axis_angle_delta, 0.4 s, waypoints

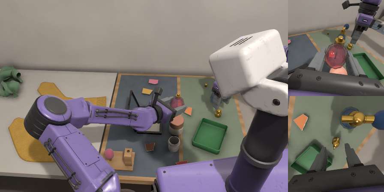R 551 -198 78, 0 0 -100, 40 -92 0, 48. L 528 1 127, 54 -77 -33, -82 -57 0, 55. Base. Camera -184 234 876, 72 -10 -69, -16 -99 -1

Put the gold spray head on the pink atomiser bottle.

right position: 0.0 0.1 -1.0; rotation: -0.82 -0.56 0.09 0.3
left position: 0.0 0.0 0.0; rotation: -0.78 -0.61 0.15 0.1; gripper: 4.5
base: 0.0 0.0 0.0
